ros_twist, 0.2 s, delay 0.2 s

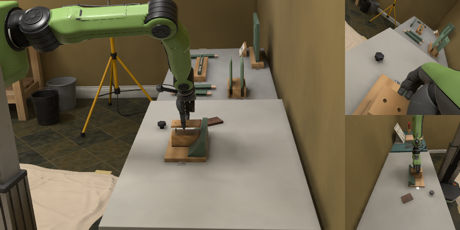R 418 -473 104, 0 0 -100, 98 19 0, 52, tips 14 11 124, 24 78 125, 6 78 125, -11 42 56. Base. Camera -1128 -934 771, 88 29 -37, 29 -96 -5

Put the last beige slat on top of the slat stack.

twist: {linear: {x: 0.001, y: -0.002, z: -0.017}, angular: {x: 0.00, y: 0.00, z: 0.00}}
gripper: {position: 0.037}
thumb: {thumb_x: 0.000, thumb_y: 0.000, thumb_z: 0.000}
index: {index_x: 0.000, index_y: 0.000, index_z: 0.000}
middle: {middle_x: 0.000, middle_y: 0.000, middle_z: 0.000}
ring: {ring_x: 0.000, ring_y: 0.000, ring_z: 0.000}
cmd_vel: {linear: {x: 0.000, y: 0.000}, angular: {z: 0.00}}
